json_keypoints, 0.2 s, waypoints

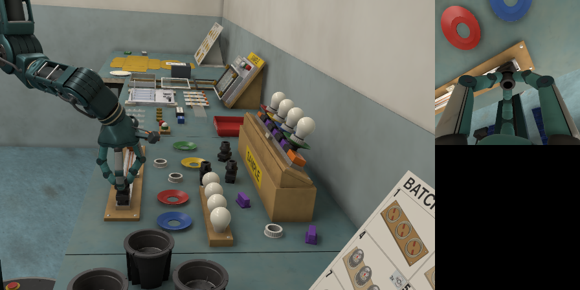R 402 -152 873, 5 -1 -100, -76 -65 -3, 22, tips 0 -19 151, 17 10 151, -17 10 151. Base. Camera 630 -1074 1318, -1 94 -34, 100 4 7
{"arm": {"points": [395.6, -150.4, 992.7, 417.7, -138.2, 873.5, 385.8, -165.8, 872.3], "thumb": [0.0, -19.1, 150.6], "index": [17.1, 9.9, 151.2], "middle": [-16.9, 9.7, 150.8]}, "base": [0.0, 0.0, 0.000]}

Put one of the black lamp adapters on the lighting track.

{"arm": {"points": [407.5, -148.4, 985.8, 416.2, -142.3, 865.5, 395.4, -160.4, 866.2], "thumb": [0.0, -5.5, 144.1], "index": [-5.9, -2.2, 136.2], "middle": [4.9, -1.1, 137.9]}}
